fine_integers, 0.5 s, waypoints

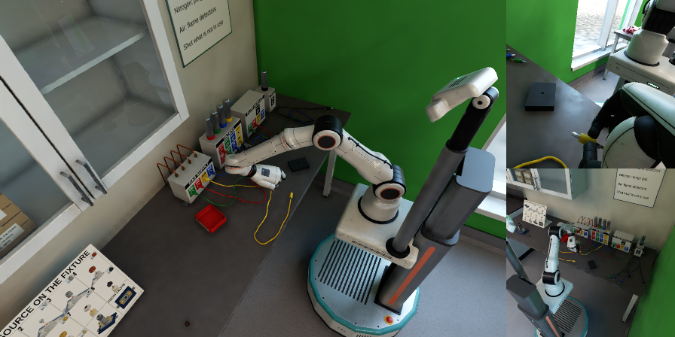R 556 64 903, 12 -37 -92, -94 -34 2, 0, tips 25 54 154, 26 82 155, 9 64 89, -15 61 79, -31 60 72. Base. Camera 70 903 2049, 39 -55 -73, -86 -51 -7
55592,6421,90333,23489,-16385,4582,0,2493,5384,15351,2625,8177,15539,900,6395,8866,-1453,6078,7898,-3136,5964,7189,0,0,0

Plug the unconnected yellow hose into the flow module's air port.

64558,8442,94132,25512,-13845,5207,0,2911,8393,13449,3211,5272,13515,903,6417,8861,-1479,6040,7904,-3053,5901,7235,16,5,1
